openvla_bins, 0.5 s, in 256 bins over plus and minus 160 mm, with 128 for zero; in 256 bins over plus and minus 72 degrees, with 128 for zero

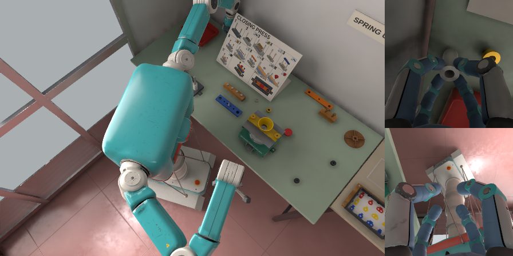R 130 221 951, 7 39 92, -100 -3 8, 32, tips 0 -23 123, 23 0 123, 0 23 123, -24 0 123. L 234 -610 1562, 8 35 93, 24 90 -36, 20, tips 0 17 123, 16 0 123, 0 -16 123, -18 0 123. Base. Camera 1258, -6 -39 -92

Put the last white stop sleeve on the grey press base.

128 128 128 128 128 128 66 128 128 128 128 128 128 128 128 128 128 128 128 127 117 102 128 128 128 10 128 128 128 128 128 128 128 128 128 128 128 128 128 128 128
